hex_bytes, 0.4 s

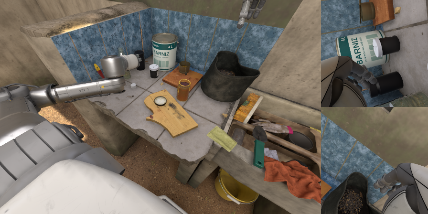R 258 112 477, 0 100 0, 57 0 82, 104, tips 9 -10 133, 25 112 135, 7 113 135, -11 113 131. L -185 373 649, -48 48 74, -84 -1 -54, 92, tips 10 2 134, 25 -105 136, 7 -106 135, -11 -106 131. Camera 496, 0 74 67, 100 0 0

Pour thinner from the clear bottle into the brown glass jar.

800800800800800800000800800800800800800800800800800800800802800A5D80080080033580880C7F87FF8047F780081B80080081C7FF
